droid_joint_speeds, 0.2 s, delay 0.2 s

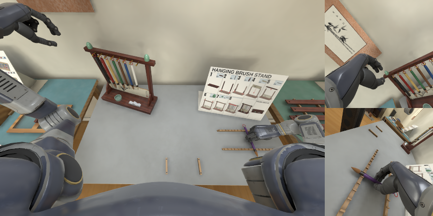R joints 84 64 -89 37 103 -101 -136, 293 -534 23, 0 9 -100, 1 100 9, 8, tips 15 35 125, 24 58 126, 7 58 126, -10 40 63, -21 39 56. L joints 41 66 5 101 48 -104 -13, 510 378 492, 55 -9 -83, -82 14 -56, 22, tips 15 -28 125, 24 -65 125, 6 -65 126, -10 -40 66, -22 -39 60. Torso joints 567. Base. Head 0 57. Camera 102 -1 675, 54 0 -84, 0 -100 0

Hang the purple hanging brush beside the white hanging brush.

[0.08, 0.13, -0.14, 0.16, 0.18, -0.01, 0.10, 1.00, 0.000, 0.000, 0.000, 0.000, 0.000, 0.000, 0.000, 0.000, 0.000, 0.000, 0.005, -0.007, -0.002, -0.001, -0.005, 0.00, 0.02, 0.00, -0.01, 0.00, -0.01, 0.01, 0.77, 0.000, 0.000, 0.000, 0.000, 0.000, 0.000, 0.000, 0.000, 0.000, 0.000, 0.000, 0.000, 0.000, 0.000, 0.000, -0.007, 0.000, 0.000, 0.00, 0.00, 0.00]
